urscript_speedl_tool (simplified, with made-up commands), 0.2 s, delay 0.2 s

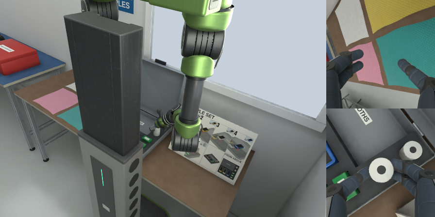R 42 898 1016, -21 85 49, 89 -5 46, 32, tips 0 -25 144, 12 25 146, -12 24 146. L -411 796 1236, -26 81 52, 40 59 -71, 60, tips 0 39 146, 12 -38 147, -12 -38 147. Base. Camera 982, 5 59 81, 100 -9 0

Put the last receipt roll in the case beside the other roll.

right: speedl(in_tool([-0.020, -0.001, 0.031, 0.00, 0.00, 0.00]), a=5)
right: rq_move(220)
right: set_thumb([0.000, 0.000, 0.000])
right: set_index([0.000, 0.000, 0.000])
right: set_middle([0.000, 0.000, 0.000])
left: speedl(in_tool([0.000, 0.000, 0.000, 0.00, 0.00, 0.00]), a=5)
left: rq_move(134)
left: set_thumb([0.000, 0.000, 0.000])
left: set_index([0.000, 0.000, 0.000])
left: set_middle([0.000, 0.000, 0.000])
set_base([0.000, 0.000, 0.00])
